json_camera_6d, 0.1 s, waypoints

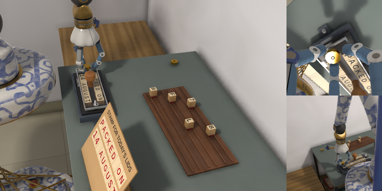R -191 -103 1178, -3 79 61, 68 46 -57, 32, tips 0 -24 146, 21 12 146, -21 12 147. Base. Camera 1499, 3 -80 -61
{"arm": {"position": [-0.191, -0.103, 1.178], "rotation": [0.733, -0.395, 0.554, 0.680, 0.462, -0.570], "gripper": 0.032, "thumb": [0.000, -0.024, 0.146], "index": [0.021, 0.012, 0.146], "middle": [-0.021, 0.012, 0.147]}, "base": [0.000, 0.000, 0.000]}

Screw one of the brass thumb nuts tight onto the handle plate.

{"arm": {"position": [-0.192, -0.103, 1.179], "rotation": [0.353, -0.562, 0.748, 0.935, 0.243, -0.258], "gripper": 0.033, "thumb": [0.000, -0.025, 0.147], "index": [0.020, 0.012, 0.146], "middle": [-0.021, 0.012, 0.147]}, "base": [0.000, 0.000, 0.000]}
